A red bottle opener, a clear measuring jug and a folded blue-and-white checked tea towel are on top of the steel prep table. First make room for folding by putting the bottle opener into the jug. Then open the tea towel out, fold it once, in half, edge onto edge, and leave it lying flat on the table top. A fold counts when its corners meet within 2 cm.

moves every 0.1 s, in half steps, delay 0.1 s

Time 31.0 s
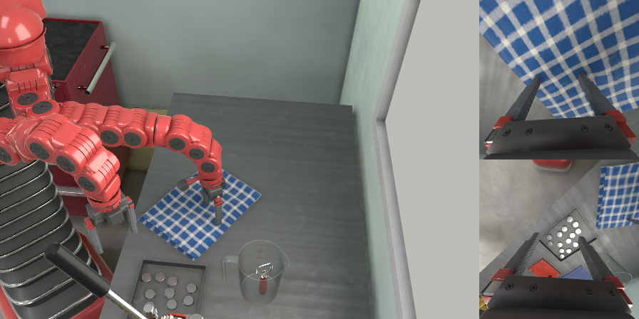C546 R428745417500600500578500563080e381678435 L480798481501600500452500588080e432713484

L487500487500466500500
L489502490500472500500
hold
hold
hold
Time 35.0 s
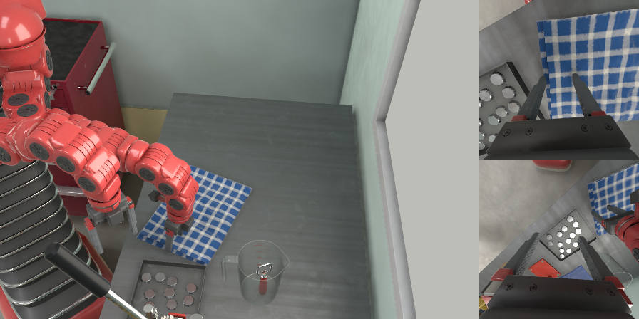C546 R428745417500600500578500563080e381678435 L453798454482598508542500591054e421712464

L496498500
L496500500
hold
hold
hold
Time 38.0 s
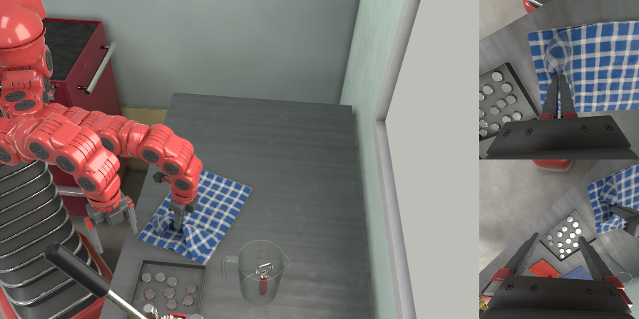C546 R428745417500600500578500563080e381678435 L457787462482598508542500591003e422705468

L498492501
hold
hold
hold
hold
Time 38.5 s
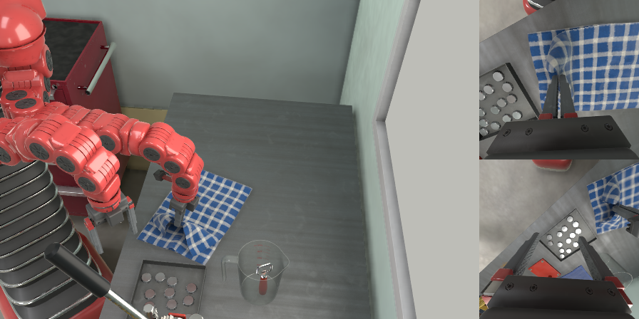C546 R428745417500600500578500563080e381678435 L457786462482598508542500591003e423703468

L504480514
L514462529
L525438550
L534424566499500498500
L541418581
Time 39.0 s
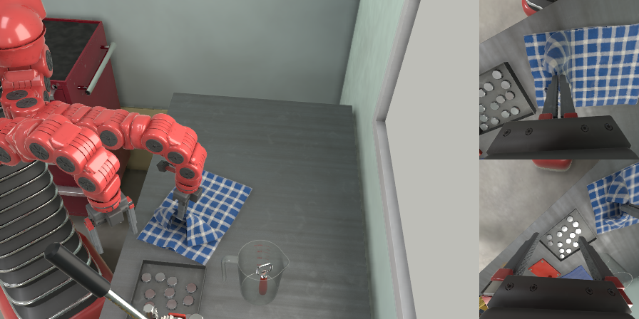C546 R428745417500600500578500563080e381678435 L460779467482598508542500591003e424701471

L545418592500500496500
L546428601498500494500
L549438609497500492500
L550446613496500493500
L547452617496500493500
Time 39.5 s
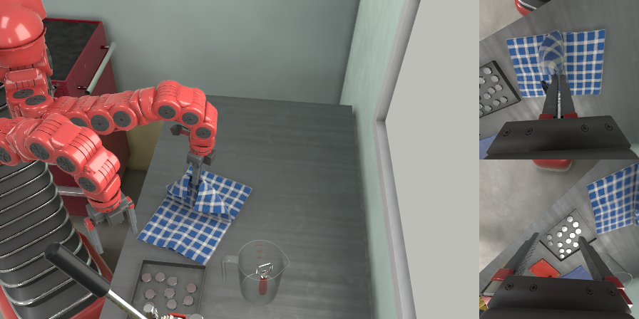C546 R428745417500600500578500563080e381678435 L470764487486599506542500591003e430696481

L550456618495500492500
L551462619495500489500
L552470621495500489500
L551478622496500491500
L552488624498498489500
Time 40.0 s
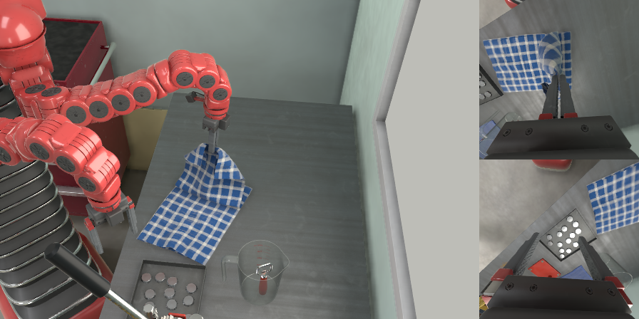C546 R428745417500600500578500563080e381678435 L482757512492600502542501591003e438691498

L553498623498500489500e542500594
L552512624500500488500e538508595
L552522621500500488500e536514596
L551528619501500487500e533524595
L550534618500500488500e532524601
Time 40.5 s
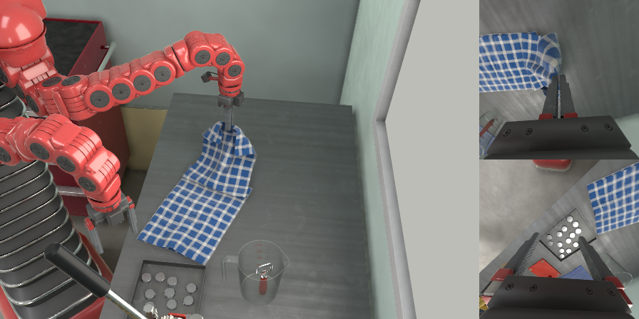C546 R428745417500600500578500563080e381678435 L494759540499600501541499591003e448690523

L550538618501500487500e529526600
L548546614503500486500e527536597
Re498500494 L542556601502500484500e517548585
L540568591504500483500
L534580578504500481500
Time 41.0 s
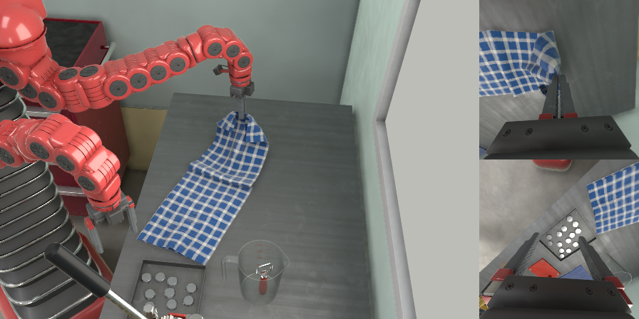C546 R428745417500600500578500563080e382681436 L504768561507600503542495591003e453696539

L530588569504500481500
L525594560506500480500
L525590557506500480500
L526580555507500478500e494558530
L524566556507500478500e493548533
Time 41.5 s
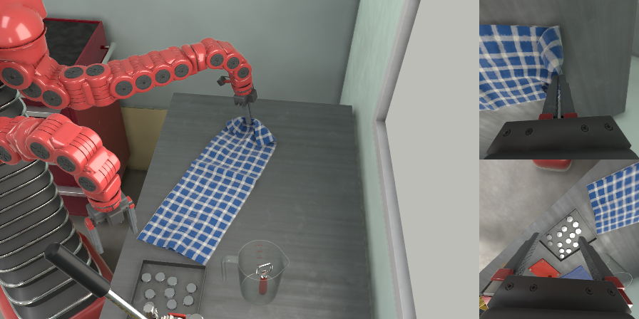C546 R428745417500600500578500563080e381678435 L510787576519598506540487591003e453708550

L521550551509500480500e493538526
L519530545507500481500
L514514529506500487500
hold
hold
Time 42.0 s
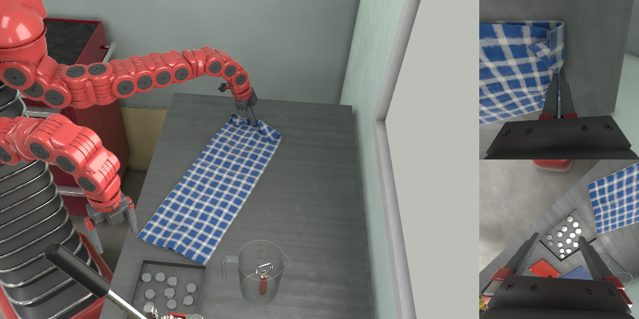C546 R428745417500600500578500563080e381678435 L515796585530595510538478590003e451715557

hold
hold
hold
hold
hold
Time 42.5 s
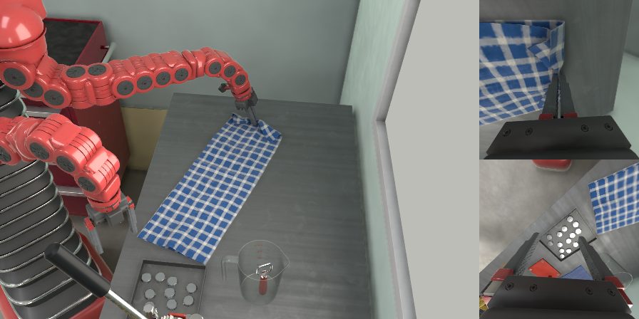C546 R428745417500600500578500563080e381678435 L515796585531595511538477590003e451715557

hold
R494498502500500500468 L503498515503500493540
L511500531507500488540
L517500544508498483540
L517498548510498482540
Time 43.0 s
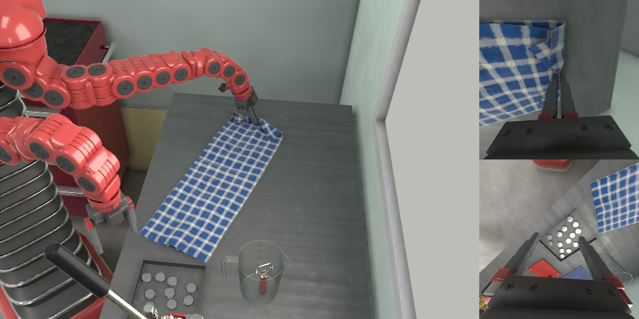C546 R428745417500600500578500563080e382679435 L516796588534593513537474589012e451716557

L513480546510498482529
R492500503500498500500 L502462539509502485500
R495510515499486498500e495528489 L488442522507512493500e490456499
R499522532501470497500e491536487 L474430507507526503500e485462491
R501540549502452496500e490540492 L463444495509540513500e488478493
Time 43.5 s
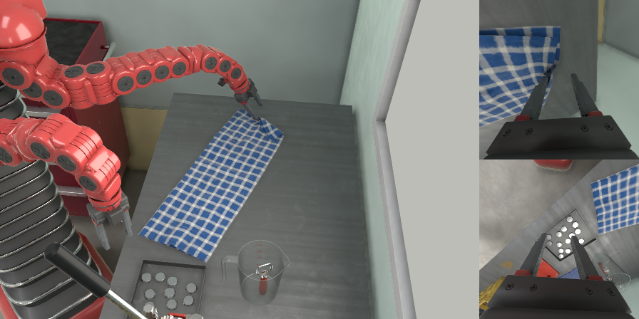C546 R428745418500600499575501566048e381679435 L518790596543589517537466586048e448713559

R503548563505440497500e492524505 L463464491512550518500
R505552571504434495500e494528513 L468482492513556520500
R508552576504432495500 L471494492511558521500
R509554573501432494500 L468496492511558521500
R510554570501432494500 L468496492511558521500
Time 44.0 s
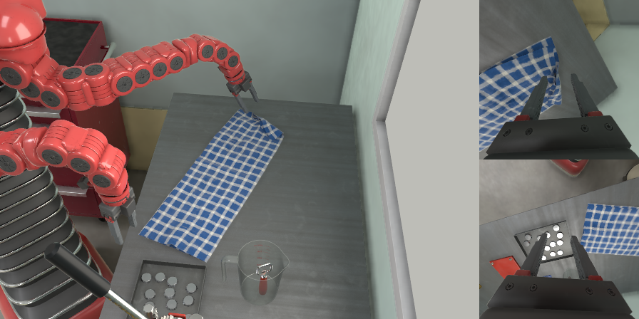C546 R430756432502600502540498591048e379687435 L511785594536593509569466564048e446709560

R510554570501432494500 L466496491511558521500
R510554570504430495500 L465498494511558521500e507502515
R509552573501430494500 L463502491511558521500e507498507
R508552571501432494500 L463500495511558521500
R508552571500432493500 L461500492511558521500
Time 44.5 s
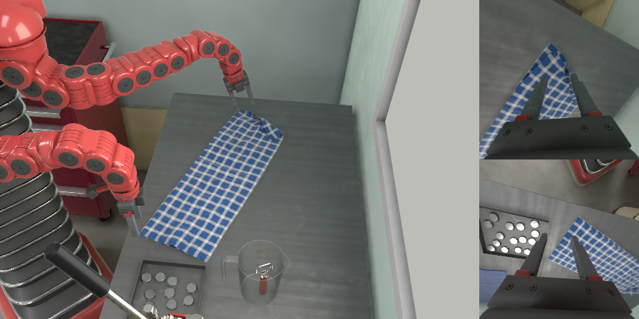C546 R433768446503600504491496600048e380696442 L505785593525597505593475526048e447710562

R510552570502432492500 L461500495511558521500
R510554570500432493500 L460502493511558521500
R510552570500432493500 L459504496510556520500
R509550568500434493500 L458506494510554520500
R505546563500438493500 L465504494509552518500e502514489
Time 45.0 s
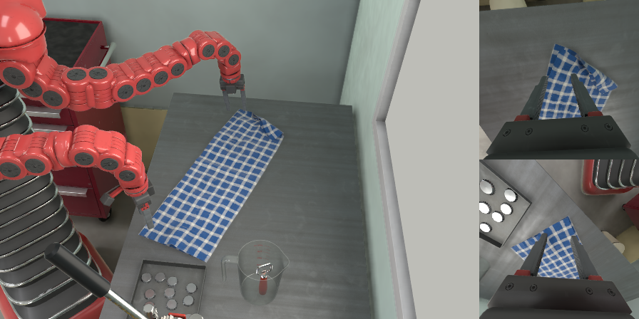C546 R436779461505600507445497583048e382704450 L498786591512599506598489484048e447714562

R505538552500450493500 L470504494508542516500e508496483
R505528537501464494500 L476500496506532513500e512486485
R502516522501478497500 L483498496e510488489
L490498499502508503500e506492494
hold
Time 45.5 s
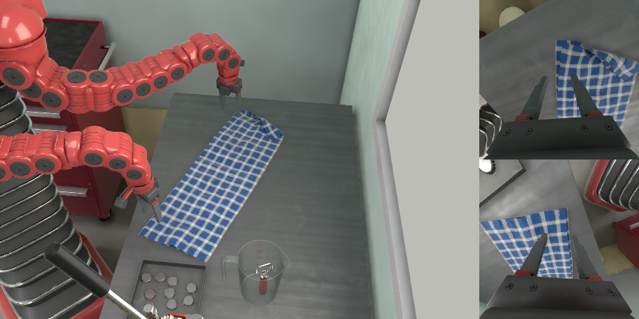C546 R437787470506599509422499562048e384709457 L493787591505600509591500459048e447716559

hold
hold
hold
R496496500
R496498500499502498500 L498500501
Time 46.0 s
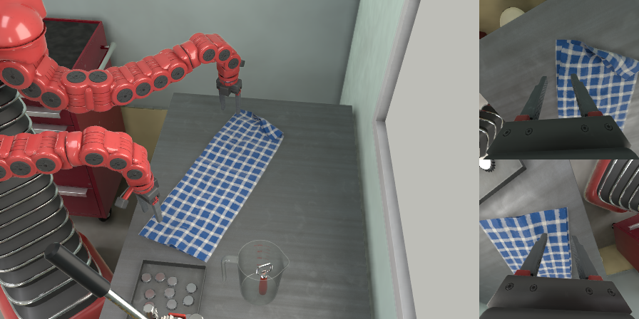C546 R437787470506599509422499562048e384709457 L493787591504599509591500459048e447715559

R501508502501506497500 L509508499505502497500
R506520501502512496500 L522518498513504494500
R514534503504520495500 L538532497522506490500
R519544504504524495500 L548544497527508487500
R517548504502520496500 L537550498522506490500
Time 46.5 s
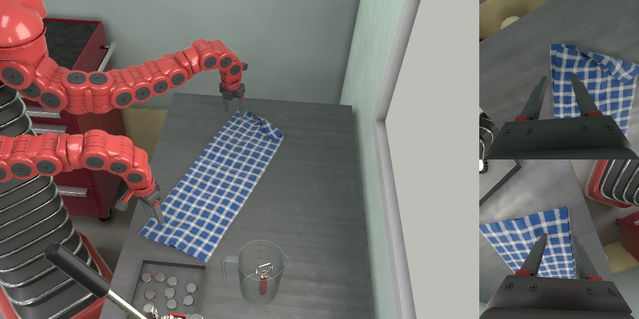C546 R439791470509599509427500568048e384711457 L497790590508598517590500457048e448719556

R507544503501512497500 L523544499513504491500
R500528500 L507528500507502496500
hold
R496502500 L497502499
hold
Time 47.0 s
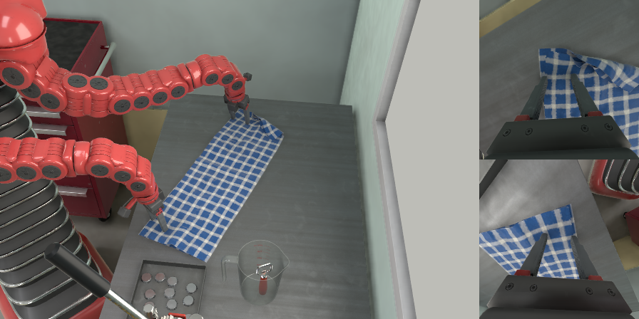C546 R441798470511599509432500573048e385716458 L502798590512596525589500454048e448726552

hold
hold
L496498500500500500497
L496498500500500500509
R493496500
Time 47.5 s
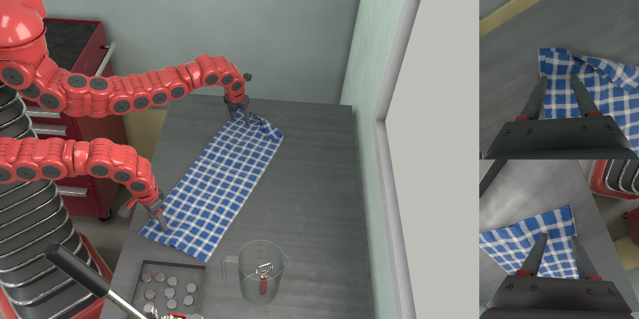C546 R441798470511599509432500573048e385716458 L502798590512596525589500454045e448727552

L496498500
hold
R496496500
hold
hold
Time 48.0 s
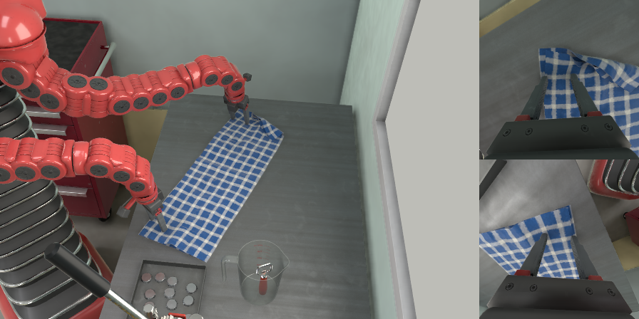C546 R440798470511599509432500573048e385716458 L502798590512596525589500454047e448727552

hold
hold
L496500500
R496500500
R497502502
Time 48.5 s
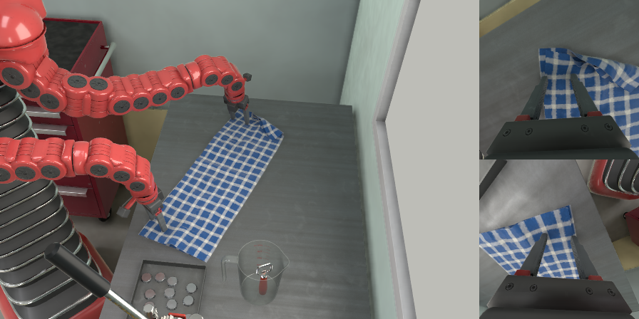C546 R440798470511599509432500573048e385716458 L502798590512596525589500454047e448727552

R498504501 L497502499
R498504501
R498504501500500500497
hold
hold
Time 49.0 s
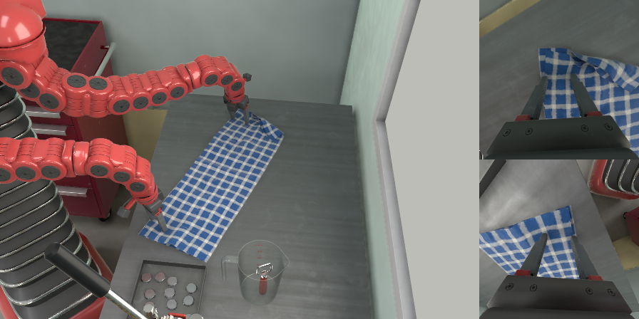C546 R440798470510599509432500573048e385716458 L502798590512596525589500454047e448727552

hold
hold
hold
R497502499500500500490 L498502501499500498490
R499504498500500500490 L498502501499500498490
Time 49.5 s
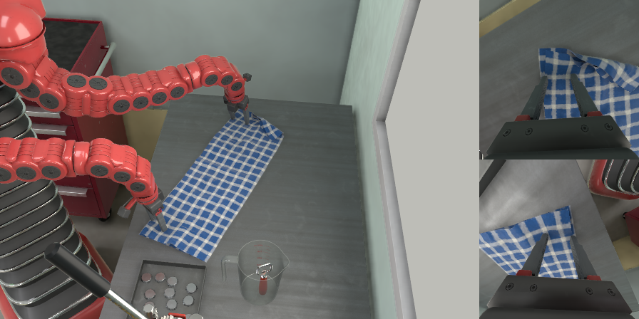C546 R440798471510599510432500573038e386716459 L502798590512596525589501454047e448727552

R500504496499500498490 L500502500499500498490
R500504496499500498490 L501502497498500501490
R501502494499502498490 L502502496500500500490
R501504494500502500490 L502504496500500500490
R501504494500500500490 L503502498500500500490
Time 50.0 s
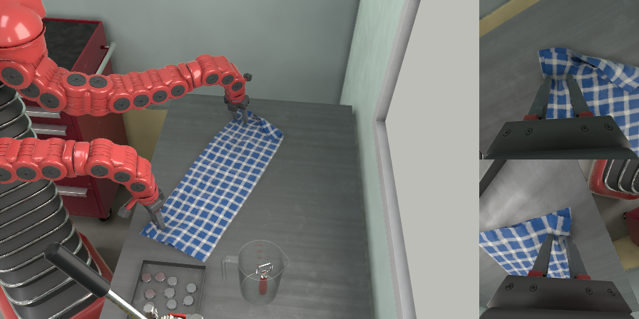C546 R441798470510599510432500573022e386717459 L502798590512596525589500454028e449726552

R501504494500500500492 L503502498499500498490
R502504496499500498492 L503502498499500498490
R502504496 L505502497499500498491
R501504494499500498495 L503502498500500500494
hold
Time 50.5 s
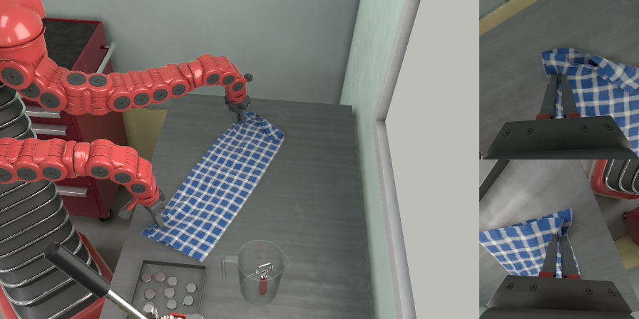C546 R441798469511599510432500573003e386717459 L503798590512596525589500455004e450725552

hold
L500502500499500498495
hold
hold
R504494495496502498500 L503492498495502496500
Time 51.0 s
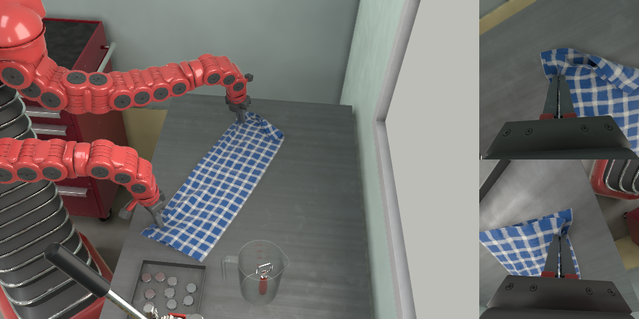C546 R441798469511599510432500573003e386717458 L503798590512596524589500455002e450724552

R509484492491502497500 L508482495489502490500
R515466490486502493500 L516464492480504484500
R517448489480502491500 L520450490474504481500
R518438488477502491500 L520438490470504479500
R518440488477502491500 L520438487469504477500
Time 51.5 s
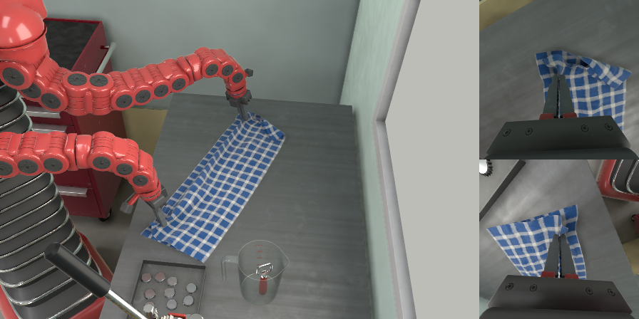C546 R444793468514599501433509574002e386712460 L506793588520597513588488454002e448722555

R518450491483502492500 L517452489474504481500
R515464493487500494500 L512464492481504486500
R507480496 L506478494487502492500
R501490497496500498500e500512504
Re498516501 L497494499
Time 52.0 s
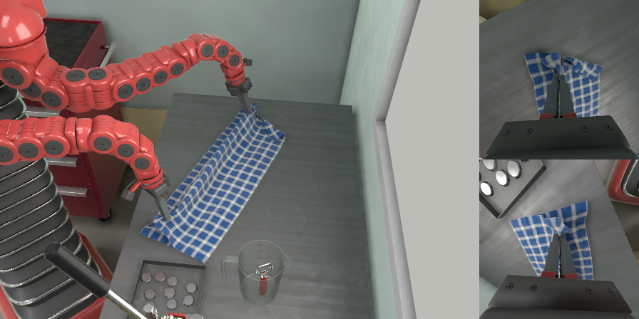C546 R448785466518598491434519572002e387704466 L510785586531595498584472455002e446714561

Le504500502
hold
hold
hold
hold
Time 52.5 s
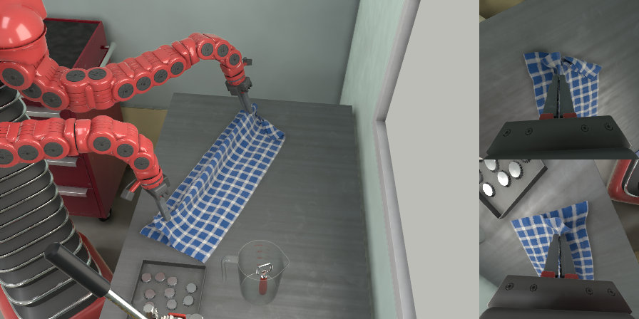C546 R448785466519598491434520573002e387705465 L510785586531595497584471455002e446714562

R496496500
hold
hold
hold
hold
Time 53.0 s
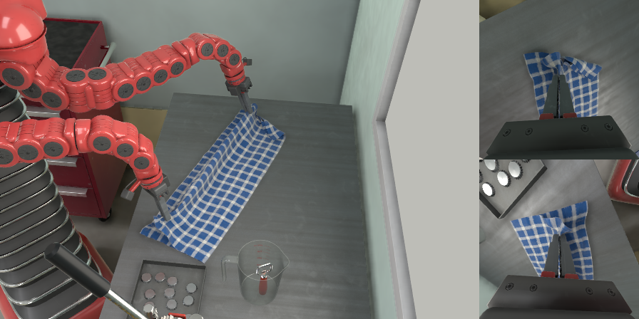C546 R448785466519598491434520573002e387705465 L510785586531595497584471455002e446714562

Le506478501
L497498502e509462503
Re502510503 L497496499e510450505
L497496499e509450511
Re500508500 Le509456513
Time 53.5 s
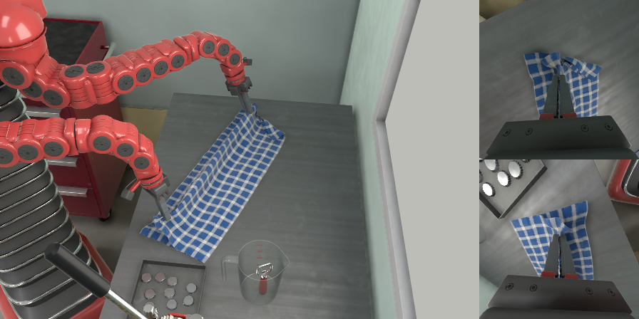C546 R448785466518598491434520573002e387705465 L510785586531595497584471455002e447709562

Le507460522
Le505468518
L496494500e503474519
Le503476519
hold
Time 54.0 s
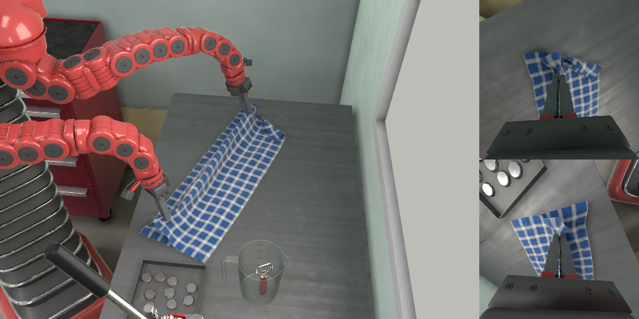C546 R448785466519598491434520573002e387706465 L510785586531595497584471455002e448698566

Le503488515
Le503492515
L496498500500500500500
Le503496515
L498496501
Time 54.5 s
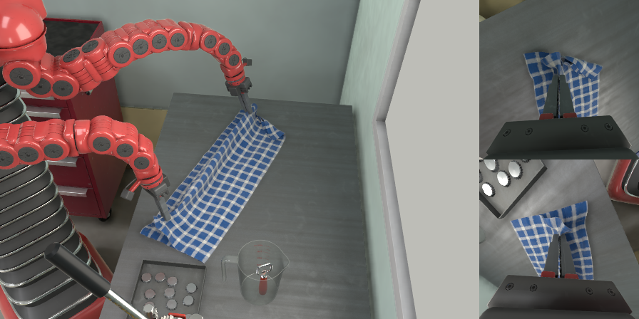C546 R448785466519598490434520573002e387706465 L509785586531595497585472455002e448695569

hold
hold
Le500504507
hold
Le495510515
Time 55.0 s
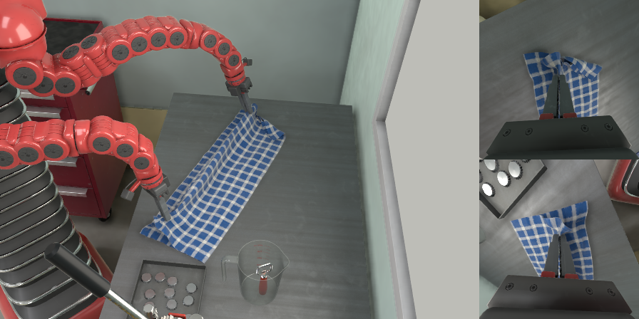C546 R448785466519598491434519573002e387706465 L510785586531595498585472455002e448694571

L496498500
hold
Le490516511
R497498499
L497496499e489526512
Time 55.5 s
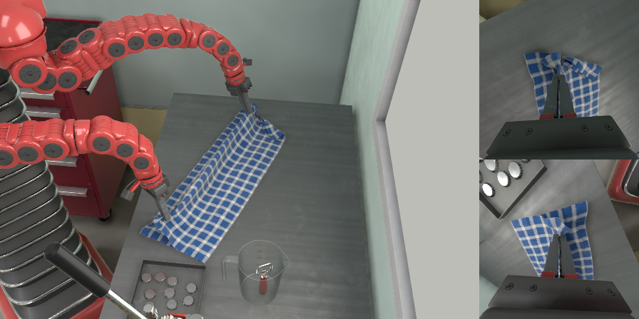C546 R448785466519598491434519573002e387706465 L509785586531595498585472455002e447694572

Le489528512
R496496500 L497498499e487534513
Le487534513
Le483536514
Le487536513
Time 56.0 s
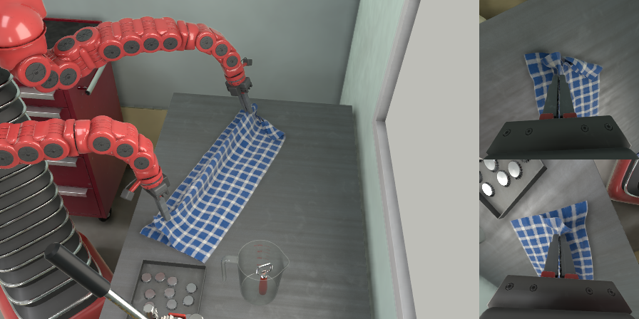C546 R448785466519598490434520573002e387706465 L510785586531595498585472455002e444699575

hold
L497494499
R504486495497500495500 L506486494500500496500
R520466490492500488500 L521462489498500489500
R541434478489500479500 L542434480496502483500
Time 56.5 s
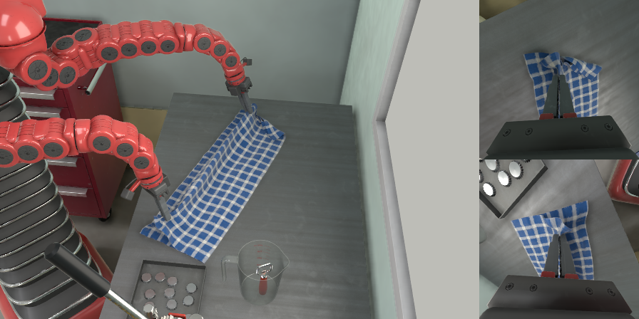C546 R449784466520598490434521572002e387705465 L510784586532595497584471455002e442702576

R557410470486500471500e498474501 L559410474495502477500e492546498
R568388465482500464500e486504497 L569390470493502471500e496552498
R570376464478500459500e482522502 L571376470493500464500e490542495
R559366466477500453500 L564358477492498455500
R540360474475500450500 L546358482492500451500
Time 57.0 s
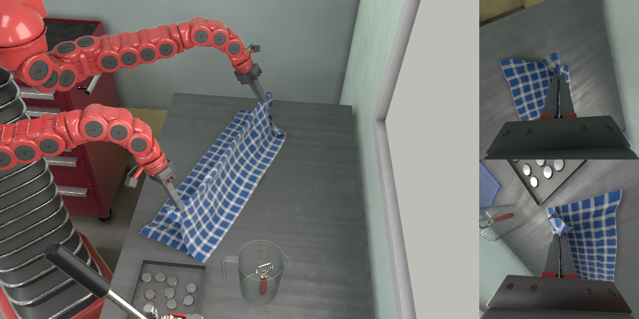C546 R461765459540589479441543569002e385703465 L523764580548588494577455455002e441705575

R521370484476500451500 L523370492493500452500
R503392498479500461500 L504394502494500458500
R495414508484498468500 L493418507496500464500
R489426509486500471500e467584578 L489432509497500469500
R484430508486500471500e471600607 L484432513498498471500
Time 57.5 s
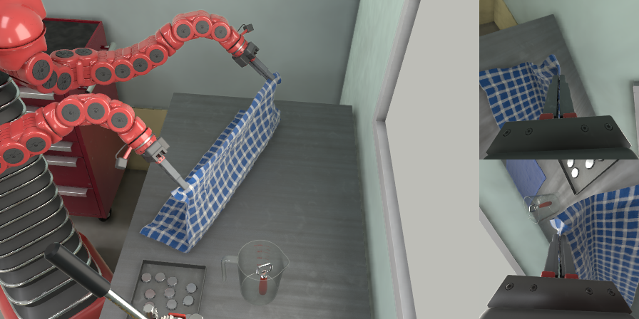C546 R465741458564569468457568560002e375703466 L527741579572569491560432457002e434713575

R471422507484504468500e464594635 L477422515497498466500
R454418503479506464500e453574640 L468406521499498458500
R444408510477506460500e447558642 L457396526500498452500
R437400517473506455500e440550639 L446388530501496447500
R437404520474506457500e446548623 L444396534503494450500
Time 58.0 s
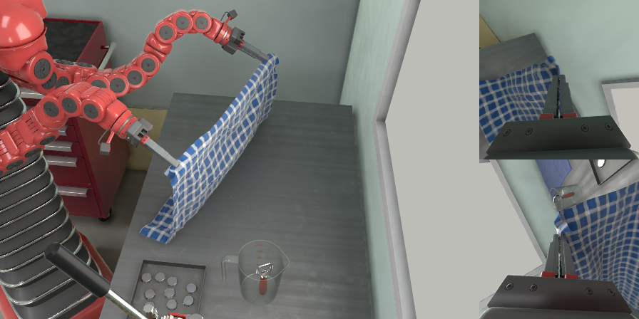C546 R460723461580547462476582551003e366719490 L522724582588547491540418459002e428721570

R444418520476506463500e458542594 L450416530503494457500
R458440516483506473500e475536561 L465442523502496470500
R475464509 L480466513
hold
hold
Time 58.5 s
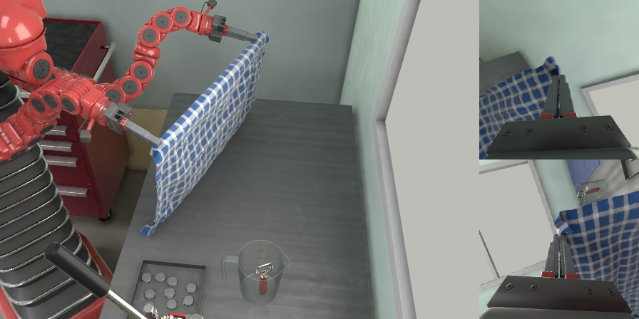C546 R451709465586525456495591541003e358726508 L514710587597525493520411459002e423727565

hold
hold
L498498504
hold
hold
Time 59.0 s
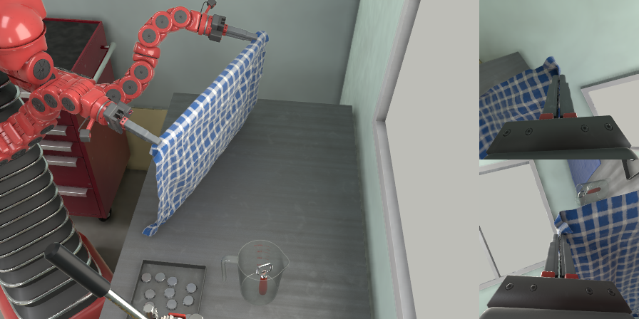C546 R451709465586524456495591541003e358726509 L514709587597524493520411459002e423727565

hold
hold
hold
hold
hold
